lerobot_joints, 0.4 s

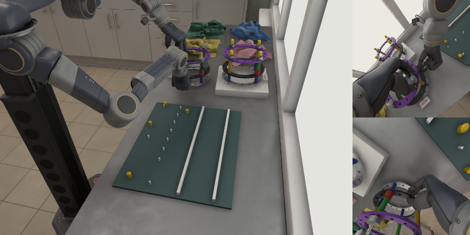R joints -4 53 -63 66 61 -63 153, 495 212 52, 12 94 -31, -4 -31 -95, 0, tips 14 39 123, 23 54 125, 6 53 126, -10 43 56, -22 42 51. L joints 76 101 -102 118 77 -41 29, 442 246 140, -1 1 -100, -93 36 1, 19, tips 16 -28 125, 24 -62 125, 6 -63 125, -10 -41 59, -22 -41 53. Torso joints 656. Base. Camera 548 -823 641, -9 78 -62, 100 8 -4
{"right_j1.pos": -4.1, "right_j2.pos": 53.5, "right_j3.pos": -63.3, "right_j4.pos": 65.9, "right_j5.pos": 61.1, "right_j6.pos": -62.9, "right_j7.pos": 152.9, "right_grip.pos": 0, "right_thumb_x.pos": 14.5, "right_thumb_y.pos": 39.3, "right_thumb_z.pos": 123.4, "right_index_x.pos": 23.0, "right_index_y.pos": 53.6, "right_index_z.pos": 125.2, "right_middle_x.pos": 6.0, "right_middle_y.pos": 52.6, "right_middle_z.pos": 125.7, "right_ring_x.pos": -10.0, "right_ring_y.pos": 43.5, "right_ring_z.pos": 55.6, "right_little_x.pos": -22.0, "right_little_y.pos": 41.7, "right_little_z.pos": 50.6, "left_j1.pos": 75.9, "left_j2.pos": 100.9, "left_j3.pos": -102.1, "left_j4.pos": 117.8, "left_j5.pos": 76.5, "left_j6.pos": -40.7, "left_j7.pos": 28.9, "left_grip.pos": 20, "left_thumb_x.pos": 16.1, "left_thumb_y.pos": -28.3, "left_thumb_z.pos": 124.5, "left_index_x.pos": 24.1, "left_index_y.pos": -62.2, "left_index_z.pos": 125.2, "left_middle_x.pos": 6.0, "left_middle_y.pos": -62.8, "left_middle_z.pos": 125.2, "left_ring_x.pos": -10.1, "left_ring_y.pos": -41.1, "left_ring_z.pos": 58.9, "left_little_x.pos": -21.6, "left_little_y.pos": -41.1, "left_little_z.pos": 53.2, "t1.pos": 656.0, "forward.pos": 0.0, "left.pos": 0.0, "turn_left.pos": 0.0}

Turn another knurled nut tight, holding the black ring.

{"right_j1.pos": -4.1, "right_j2.pos": 53.7, "right_j3.pos": -63.2, "right_j4.pos": 65.8, "right_j5.pos": 61.3, "right_j6.pos": -63.3, "right_j7.pos": 152.9, "right_grip.pos": 0, "right_thumb_x.pos": 15.7, "right_thumb_y.pos": 64.2, "right_thumb_z.pos": 112.4, "right_index_x.pos": 21.9, "right_index_y.pos": 44.6, "right_index_z.pos": 122.0, "right_middle_x.pos": 4.0, "right_middle_y.pos": 28.1, "right_middle_z.pos": 107.3, "right_ring_x.pos": -10.3, "right_ring_y.pos": 42.9, "right_ring_z.pos": 55.8, "right_little_x.pos": -21.7, "right_little_y.pos": 41.6, "right_little_z.pos": 50.5, "left_j1.pos": 76.6, "left_j2.pos": 91.4, "left_j3.pos": -95.7, "left_j4.pos": 105.9, "left_j5.pos": 106.3, "left_j6.pos": -50.4, "left_j7.pos": -28.0, "left_grip.pos": 4, "left_thumb_x.pos": 15.3, "left_thumb_y.pos": -36.1, "left_thumb_z.pos": 122.7, "left_index_x.pos": 23.7, "left_index_y.pos": -59.1, "left_index_z.pos": 124.5, "left_middle_x.pos": 6.0, "left_middle_y.pos": -59.9, "left_middle_z.pos": 124.5, "left_ring_x.pos": -10.5, "left_ring_y.pos": -41.5, "left_ring_z.pos": 58.7, "left_little_x.pos": -21.2, "left_little_y.pos": -41.3, "left_little_z.pos": 53.0, "t1.pos": 655.0, "forward.pos": 0.0, "left.pos": 0.0, "turn_left.pos": 0.0}
